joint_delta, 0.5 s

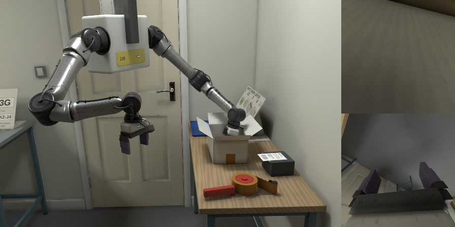R joints 14 52 -30 116 51 -96 39, 393 -333 248, 0 0 -100, 0 -100 0, 94. L joints 36 28 -57 55 63 -75 52, 499 276 59, -21 -15 -97, 57 -82 0, 55. Torso joints 562. Base. Camera 1131 -1082 680, -57 77 -28, 81 59 -4

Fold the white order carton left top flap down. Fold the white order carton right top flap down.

R488503507506506511505460 L499513502530500487516502 B500500500
